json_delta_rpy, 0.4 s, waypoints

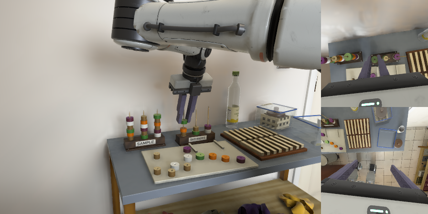R 421 -127 299, 0 0 -100, 0 -100 0, 128. L 597 294 91, 35 6 -94, 18 -98 0, 23. Base. Camera -153 477 343, 96 -13 -26, -14 -99 -1

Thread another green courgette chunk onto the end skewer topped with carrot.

{"right": {"position": {"x": 0.5, "y": -0.5, "z": 0.3}, "rotation": {"roll": 0.0, "pitch": 0.1, "yaw": 0.0}}, "left": {"position": {"x": -4.3, "y": 1.7, "z": -28.4}, "rotation": {"roll": 0.1, "pitch": 2.0, "yaw": 0.0}, "grip": 0.14}, "base": {"forward": -0.6, "left": -0.1, "turn_left": 0.0}}
